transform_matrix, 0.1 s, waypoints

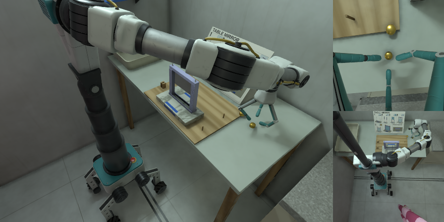R 547 -531 866, 0 -1 -100, 76 -65 0, 43, tips 0 -28 168, 24 14 167, -24 14 168. Base. Camera -144 -768 1530, 43 58 -69, 79 -61 -2
matrix: 0.646 0.763 -0.001 0.547 0.763 -0.646 -0.005 -0.531 -0.004 0.003 -1.000 0.866; gripper: 0.043; thumb: 0.000 -0.028 0.168; index: 0.024 0.014 0.167; middle: -0.024 0.014 0.168
base: 0.000 0.000 0.000

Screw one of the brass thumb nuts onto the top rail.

matrix: 0.646 0.763 -0.001 0.547 0.763 -0.646 -0.005 -0.531 -0.004 0.003 -1.000 0.861; gripper: 0.044; thumb: 0.000 -0.027 0.167; index: 0.023 0.014 0.168; middle: -0.024 0.014 0.167
